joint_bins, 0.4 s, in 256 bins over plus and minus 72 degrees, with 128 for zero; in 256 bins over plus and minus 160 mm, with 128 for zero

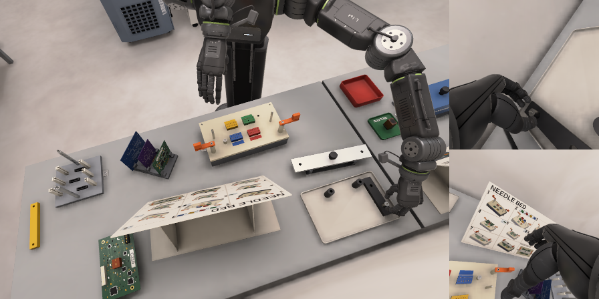R joints 141 11 -114 102 100 -67 86, 472 39 343, 0 0 -100, 100 0 0, 81, tips 13 -10 103, 18 89 104, 3 90 105, -11 90 102, -24 88 86. L joints 84 62 -108 47 113 -34 -14, 595 582 52, 0 0 -100, -99 -16 0, 24, tips 13 -21 105, 20 -58 106, 5 -59 105, -8 -34 55, -18 -33 49. Torso joints 737. Base. Camera 875 169 794, -44 -16 -89, -22 97 -7

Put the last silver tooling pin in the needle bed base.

128 128 128 128 128 128 128 255 128 128 128 128 128 128 128 128 128 128 128 128 128 128 128 124 126 131 125 131 130 125 32 128 124 128 128 134 128 128 133 128 128 128 128 128 128 128 128 128 128 128
